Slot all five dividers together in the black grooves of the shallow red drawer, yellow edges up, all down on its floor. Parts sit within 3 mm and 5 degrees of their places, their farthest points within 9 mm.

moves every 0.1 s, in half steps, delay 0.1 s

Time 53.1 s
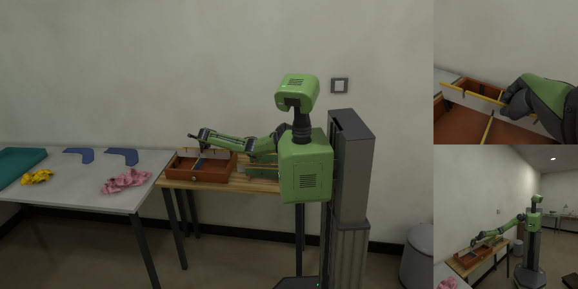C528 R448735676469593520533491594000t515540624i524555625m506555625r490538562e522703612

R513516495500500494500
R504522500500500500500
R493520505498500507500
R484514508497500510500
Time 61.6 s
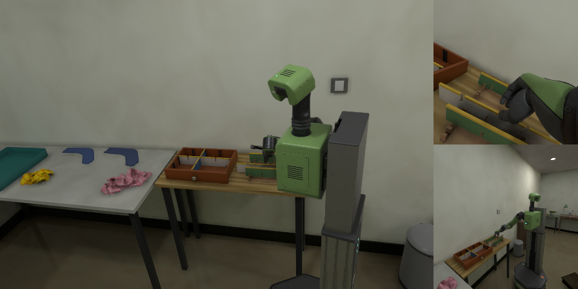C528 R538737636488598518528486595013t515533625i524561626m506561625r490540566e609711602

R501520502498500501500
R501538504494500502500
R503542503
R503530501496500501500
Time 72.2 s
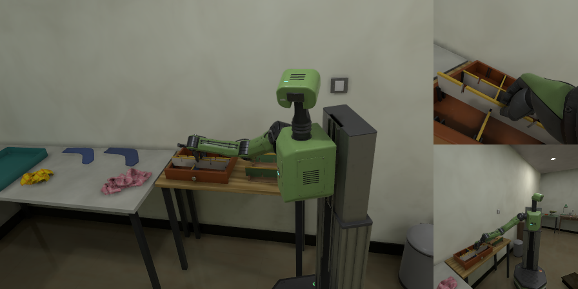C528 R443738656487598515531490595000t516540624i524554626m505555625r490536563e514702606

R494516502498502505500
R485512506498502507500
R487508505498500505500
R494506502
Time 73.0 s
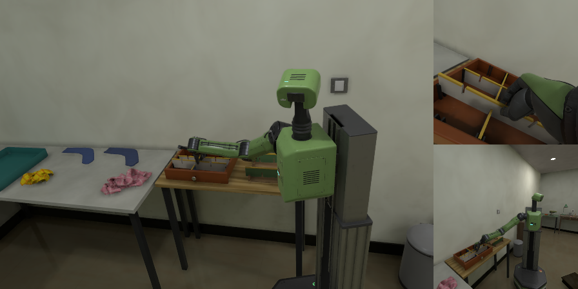C528 R442741656484598514532491594000t514540624i524554626m505555625r490536563e514703605

R501502502
hold
hold
hold
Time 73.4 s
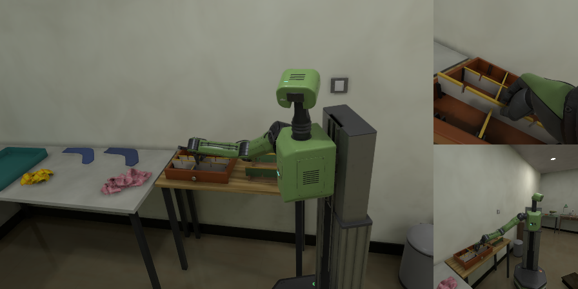C528 R442741656484598514532492594000t514540624i524554626m505555625r490536563e514703605

R500510500e502510499
R500524500e502526499
R500536500e500536500
R500534500e500534500
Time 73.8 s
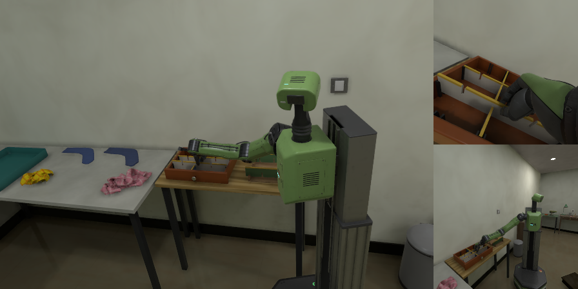C528 R442745656484598514532492594000t515540624i524554626m505555625r490536563e514707605

R502520499e500520500
hold
hold
Rt502516494i498491496m500492496r500499501
R500504500t501506498i499496499m500497499
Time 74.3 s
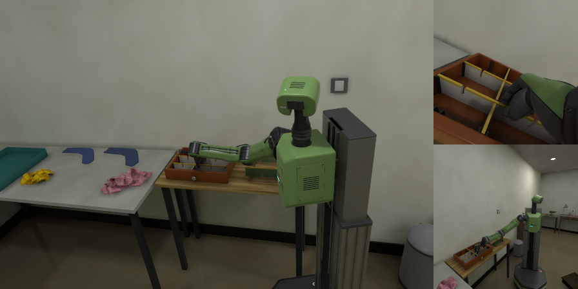C528 R442747656484598514532492594000t515540624i525555626m506555625r490536564e514709605

Rt500499500i500501500m500501500r500501500
R500502500t500498500i500502500m500502500r500501499
Rt500497500i500503500m500503500
Rt500496500i500504500m500504500
Rt500495500i499506500m500505500r500501501
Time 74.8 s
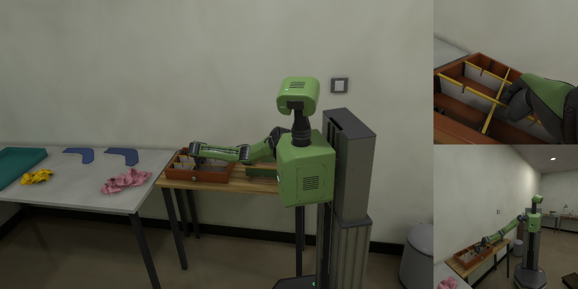C528 R442748656484598514532492594007t515536624i524558626m506558626r490537563e514709605

Ri499504500m500503500r500502502
Rr500503502
R500496500r500502502
R500486500m501500500r500502501e501488502
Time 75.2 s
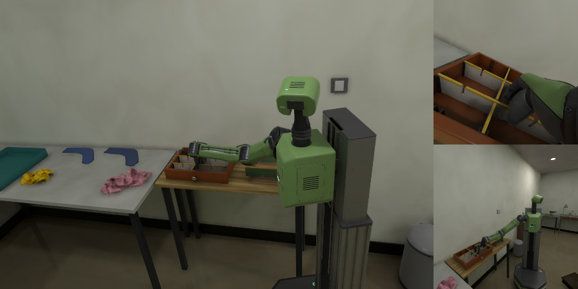C528 R442747656485598514532492594014t515533624i523562626m506561626r490539565e514709605

R502470499r500501501e503470501
R502454499e503454501
R502444499e501450502
R500440500500500500500e499448503
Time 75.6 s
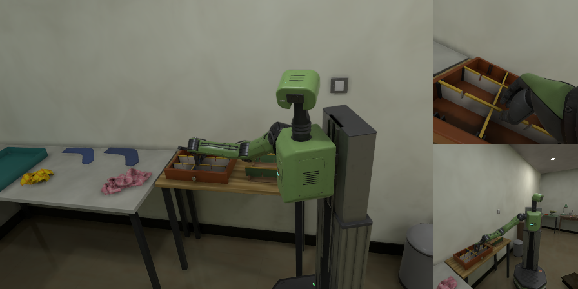C528 R442739656484598514532491594014t515533624i523562626m507561626r490540566e514701605

R500442500e499450503
R500450500e500452500
R502456499e500454500
R502468499e501460497
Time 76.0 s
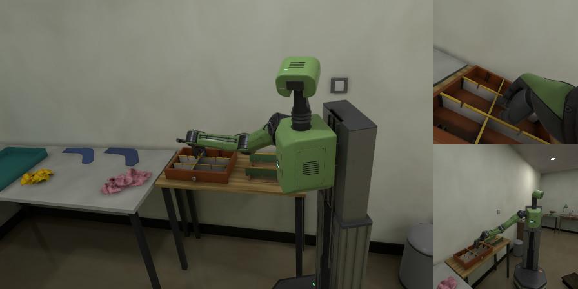C528 R442728656485598514532491594014t515533624i523562626m507561626r490540566e514691606

R500484500
hold
hold
hold
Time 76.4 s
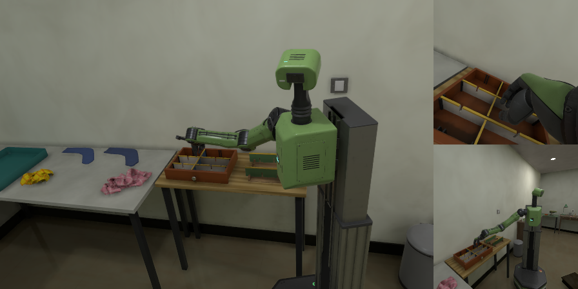C528 R442726657485598514532492594014t515533624i523562626m507561626r490540566e514688605

hold
hold
B500500492
B500500478
R503500501 B500500459
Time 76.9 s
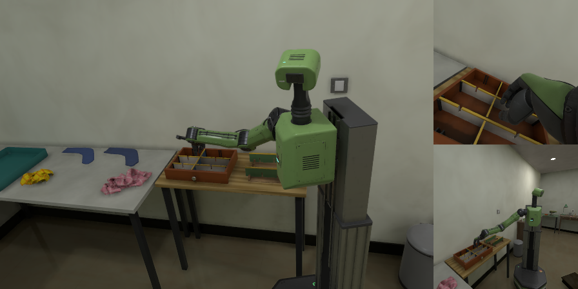C528 R446726659485598514534491594014t515533624i523562626m507561626r490540566e516688607

B500500444
R503500503 B500500434
R503500501500500500500 B500500429
B500500429
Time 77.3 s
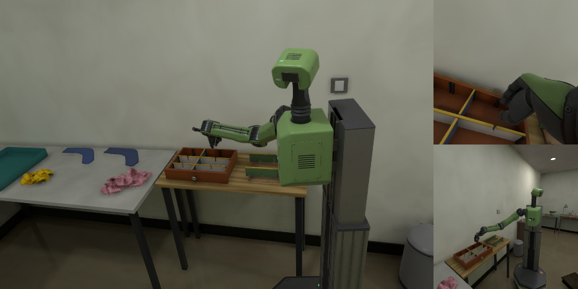C528 R476726679488598517550491586014t515533624i523562626m507561626r490540566e535688615

B500500434
B500500443
B500500457
R497500499 B500500474
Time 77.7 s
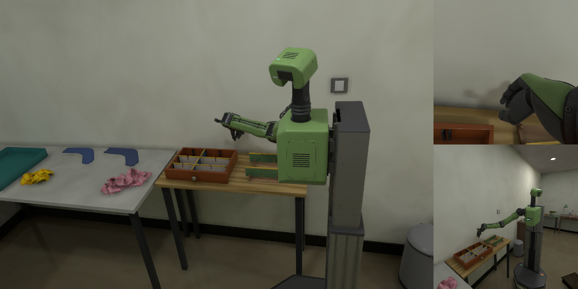C528 R506726692491598519564491577014t515533624i523562626m507561626r490540566e554688619

hold
R495498498
R497498497
R499498498500500500500
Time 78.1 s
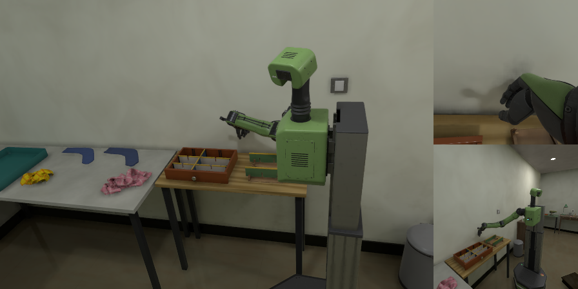C528 R508726693491598519565492576014t515533624i523562626m507561626r490540566e555688619

hold
hold
R507502491498496494500
R517506483495494487500
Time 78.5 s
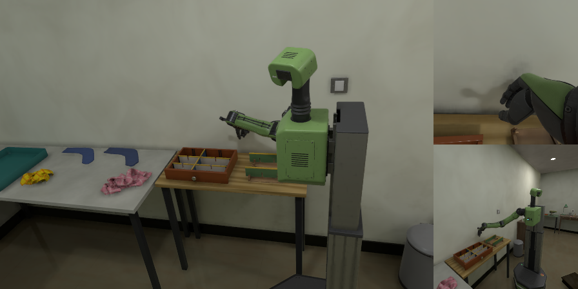C528 R509726692492598518564491576014t515533624i523562626m507561626r490540566e556688619

R530510472492490479500
R537512467490488474500
R541516461489484472500
R543518460489484470500
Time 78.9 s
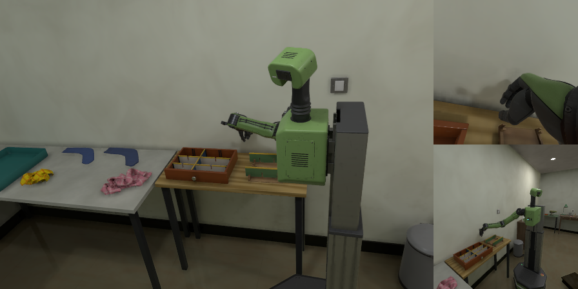C528 R516729686508599513555485582014t515533624i523562626m507561626r490540566e561690618

R546518457489484470500
R546516457489484470500
R546514457489484470500
R547512459487484471500
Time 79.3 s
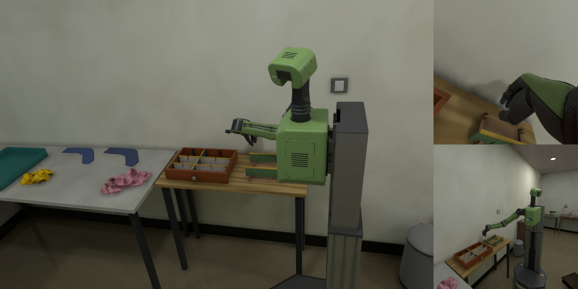C528 R527732677527596507542481589014t515533624i523562626m507561626r490540566e570692617

R548514458487486471500
R550516458487486471500
R548516458488484473500
R544516462488486474500
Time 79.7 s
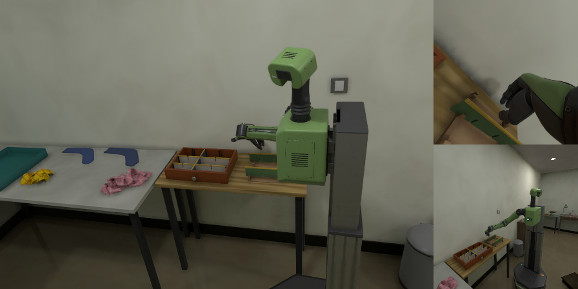C528 R538735669546589504528482594014t515533624i523562626m507561626r490540566e578692615

R537514469490490480500
R528510477493492486500
R514506486495494491500
hold
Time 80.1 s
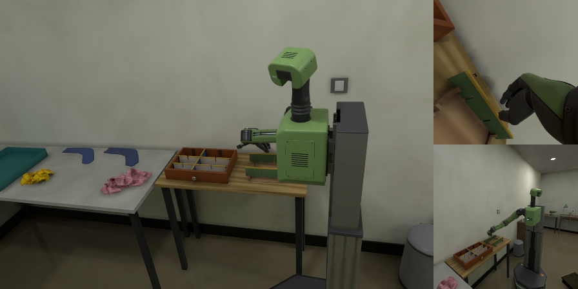C528 R544737664555583503519484597014t515533624i523562626m507561626r490540566e583692614

hold
R500500500
R502502499
R505518502496502500500
R507536506493502498500
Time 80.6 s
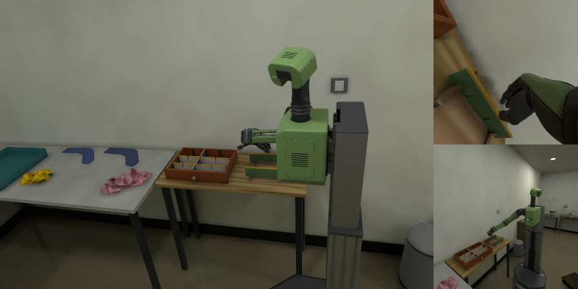C528 R544737663556583502519485597014t515533624i523562626m507561626r490540566e582693614

R507546506494502502500
R503542501498500505500
R502534499500500506500
R499526498500500506500
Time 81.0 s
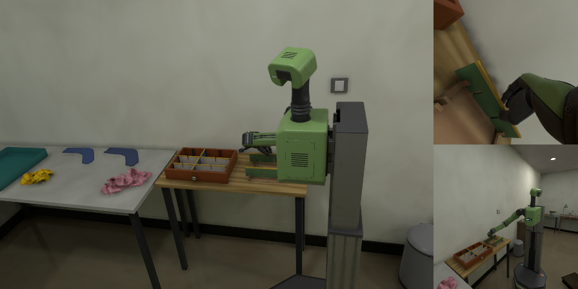C528 R546746664554584498520489597014t515533624i523562626m507561626r490540566e582695611

R500516500
hold
hold
hold
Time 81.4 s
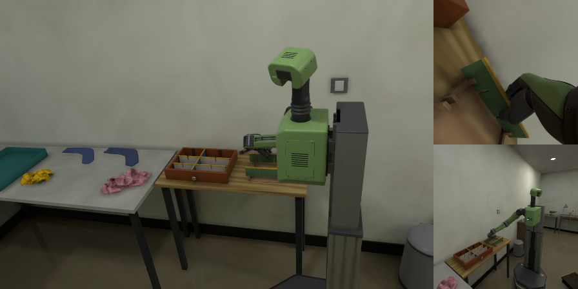C528 R546749664552585498521489597014t515533624i523562626m507561626r490540566e582696611

Rt500505500i500493500m500494500
hold
Rt500505500i500493499m500494499
Rt500505500i500493499m500494499
Rt500501500i500497500m500499500
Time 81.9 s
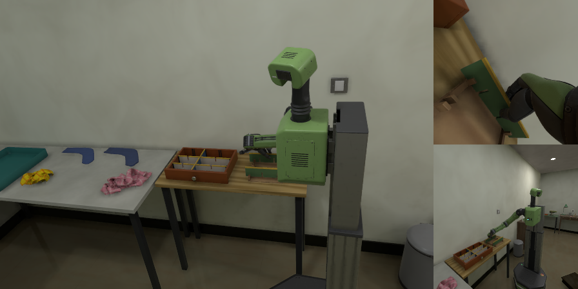C528 R546749664552585498521489597003t515537625i524555626m507555625r490540566e582696611

Rt501508497i499496498m499497498r500500499
Rt502516493i498493496m499494496r500500497
Rt503521491i498491495m499491495
Rt502519492r500500497
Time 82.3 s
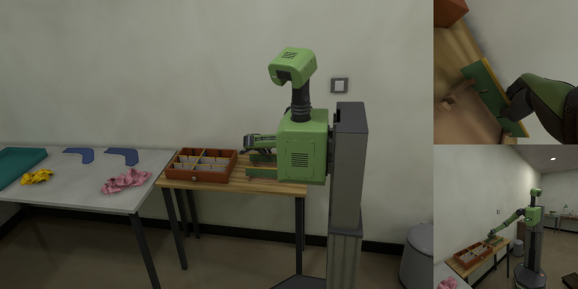C528 R546749664552585498521489597000t515539624i524554625m506554625r490540564e582696611

Rt502518493i498490496r500500497
R499500498
Rr500500497
R500502500
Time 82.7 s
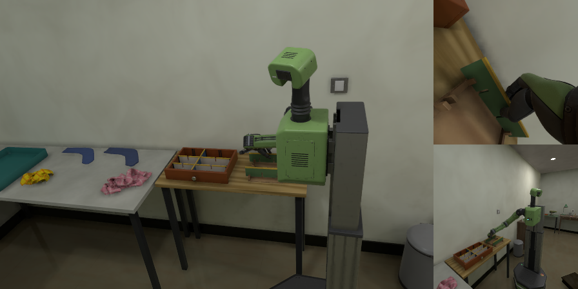C528 R546749664552585498521489597000t515539624i525553625m506554625r490540560e582696611

Rr500501497
hold
hold
Rr500499502
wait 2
Rr500498502
hold
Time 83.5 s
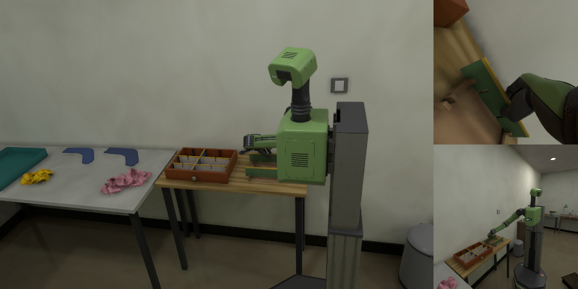C528 R546749664552585498521489597000t515539624i525553625m506554625r490538561e582696611

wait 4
R499476498503500497500
R497452499504498494500
R487432499504494492500
R474428495502488493500
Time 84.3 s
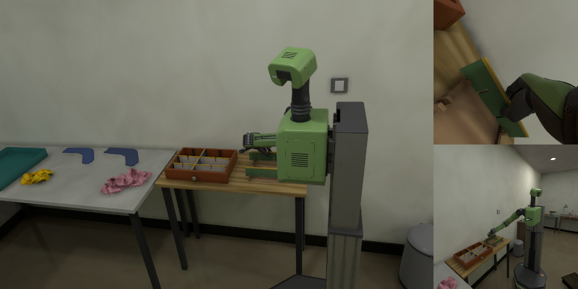C528 R545743664554584500520487597000t515539624i525553625m506554625r490538561e582693613

R457442493497478499500
R441466490493470503500
R432480489489464506500
R429484488489464506500
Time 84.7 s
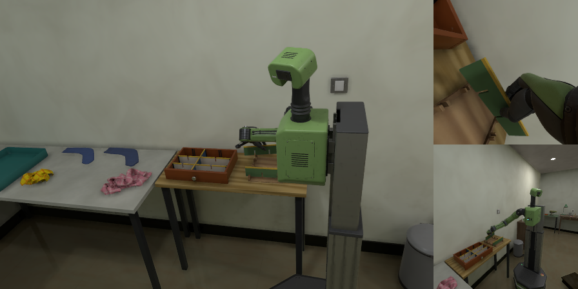C528 R536733663554584507503490599000t515539624i525553625m506554625r490538561e580692614

R430484485492464507500
R428484484492462507500
R429484486493462505500
R428486484493462505500
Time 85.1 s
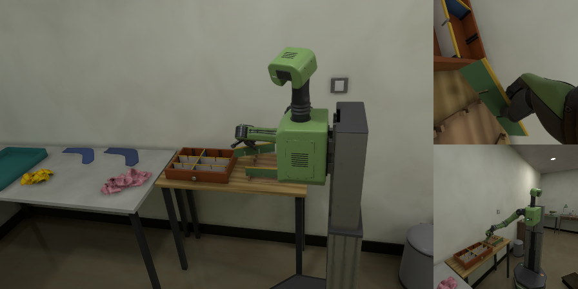C528 R521730660547587516477495597000t515539624i525553625m506554625r490538561e576695613

R425490483494464507500
R423490482494464507500
R422490480496462506500
R421492478498462505500
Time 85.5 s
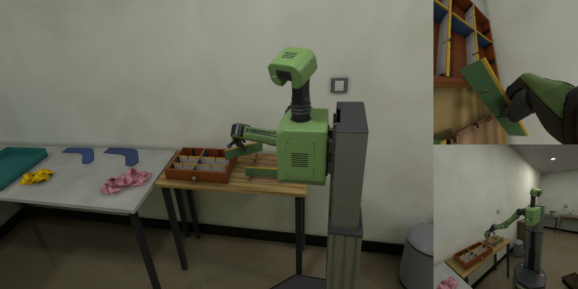C528 R506727657539589523453498588000t515539624i525553625m506554625r490538561e569699610

R418494475498462505500
R416496474497462503500
R412496471497462503500
R410496470500462504500
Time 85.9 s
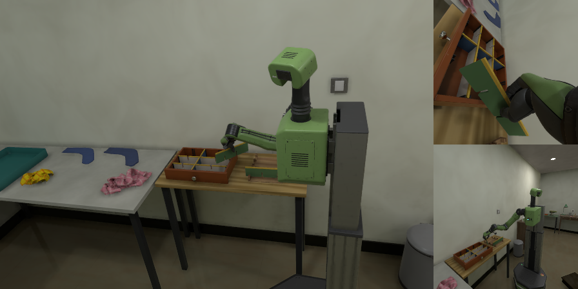C528 R488726652530590531431498572000t515539624i525553625m506554625r490538561e559703605

R408496466500462506500
R408496464502462506500
R404496461503462503500
R401498458503462503500
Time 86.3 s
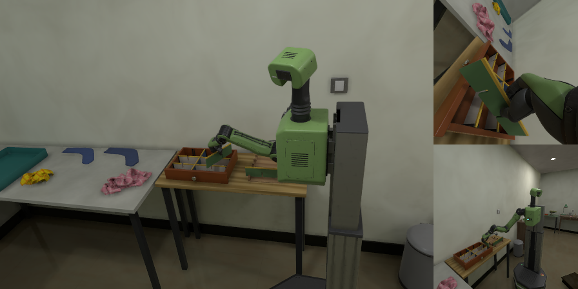C528 R469725646518591538414496551000t515539624i525553625m506554625r490538561e547707598

R398502457503462503500
R400504456506464504500
R400508456506464504500
R401510454508466504500
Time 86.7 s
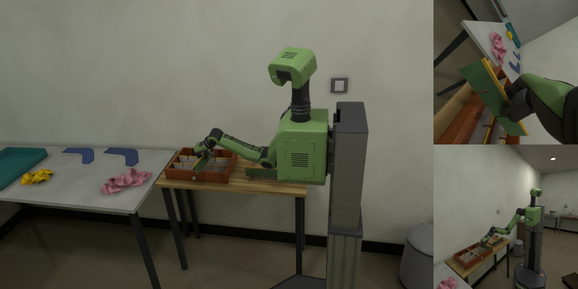C528 R449726637505590544404493527000t515539624i525553625m506554625r490538561e533707589

R403512451508468504500
R405514450508470504500
R413518449507472502500
R421518448507474502500
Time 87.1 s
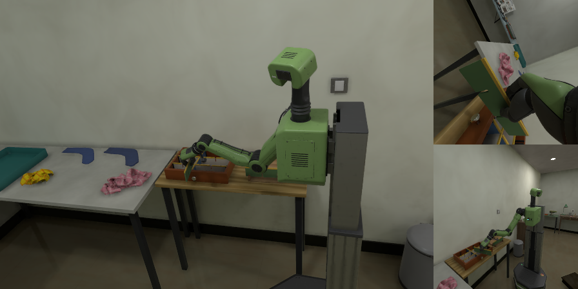C528 R429729628493587548401490504000t515539624i525553625m506554625r490538561e521704581

R436514454507478502500
R451508465505484502500
R473504480503490503500
hold
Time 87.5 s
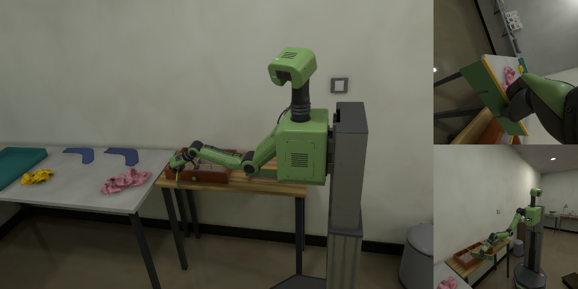C528 R416731620486585550401490490000t515539624i525553625m506554625r490538561e514702576

R501500497
hold
B500500499
B500500489
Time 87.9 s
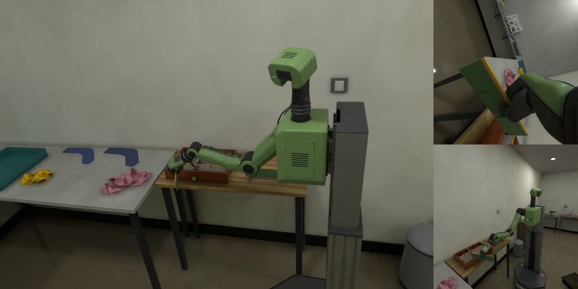C528 R416731619485585551401489489000t515539624i525553625m506554625r490538561e515702576

B500500472
R503500503500500500500 B500500453
B500500441
B500500439
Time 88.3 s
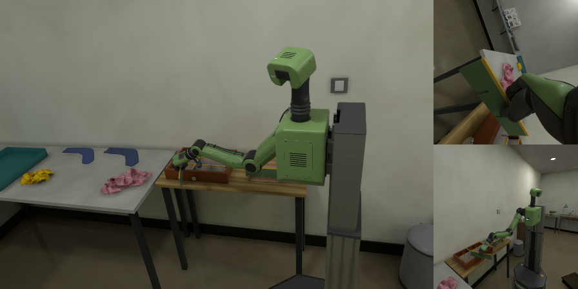C528 R427731632490585552401489498000t515539624i525553625m506554625r490538561e523702582

R500498500 B500500446
R499498498 B500500462
B500500482
R497500497
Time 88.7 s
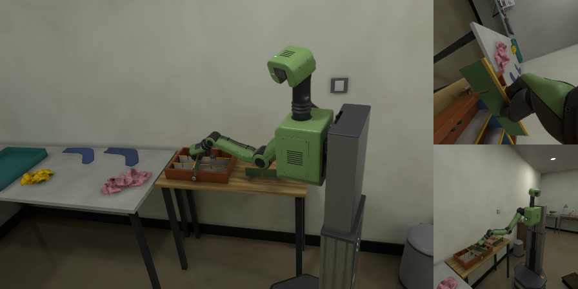C528 R446731651497585553401489511000t515539624i525553625m506554625r490538561e533702586

hold
hold
hold
hold
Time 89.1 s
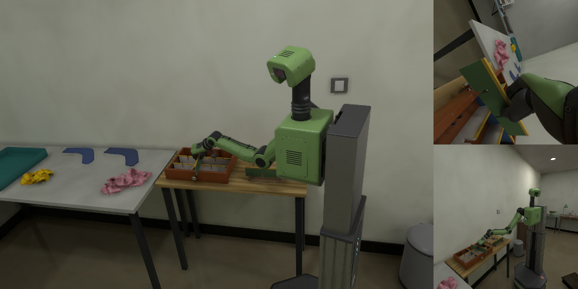C528 R445731650497585553401489511000t515539624i525553625m506554625r490538561e532702586

R527498520500506500500
R551498539500514500500
R568500551500518500500
R568500551502518499500
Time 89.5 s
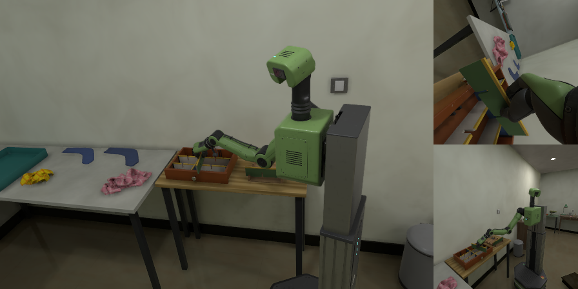C528 R452731655500585553402489517000t515539624i525553625m506554625r490538561e537703589

R564502545502516499500
R549502535502512499500
R530502519
hold
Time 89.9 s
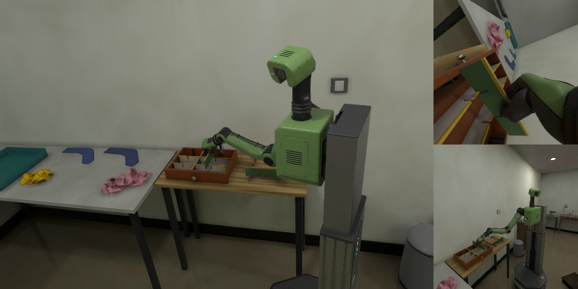C528 R464732664505584554404489527000t515539624i525553625m506554625r490538561e544705593

hold
hold
R501502504500502500500
R500508506
